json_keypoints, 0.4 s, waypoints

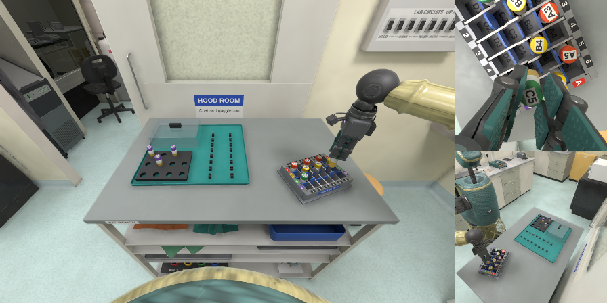R 652 -285 148, 1 0 -100, 97 -25 1, 20. Head 11 42. Camera 133 15 554, 73 14 -66, 19 -98 0
{"arm": {"points": [651.4, -285.1, 268.1, 633.0, -280.4, 148.0, 671.3, -290.3, 148.3]}, "head": [0.187, 0.726]}

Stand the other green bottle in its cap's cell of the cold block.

{"arm": {"points": [650.1, -285.7, 247.8, 634.3, -281.1, 127.5, 669.5, -290.2, 128.1]}, "head": [0.188, 0.726]}
